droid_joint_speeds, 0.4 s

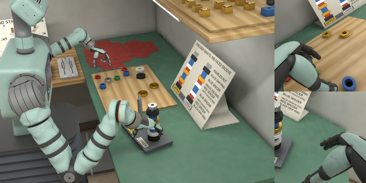R joints 21 13 11 129 77 -131 68, 440 -220 967, 0 34 -94, 100 0 0, 81, tips 13 -10 103, 18 89 104, 3 90 105. L joints -18 51 40 102 115 -91 15, 316 520 931, 0 -39 -92, -100 1 -1, 42, tips 12 -2 105, 12 -77 105, 5 -36 62. Torso joints 272. Base. Camera 293 -1304 1765, 10 87 -49, 99 -15 -6

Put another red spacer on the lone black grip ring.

[0.00, 0.00, 0.00, 0.00, -0.01, 0.01, -0.01, 0.00, 0.000, 0.000, 0.000, 0.000, 0.000, 0.000, 0.000, 0.000, 0.000, 0.20, 0.01, 0.08, -0.96, 0.18, -0.27, -0.79, 0.48, 0.000, 0.000, 0.000, 0.000, 0.000, 0.000, 0.000, 0.000, 0.000, 0.001, 0.000, 0.000, 0.000]
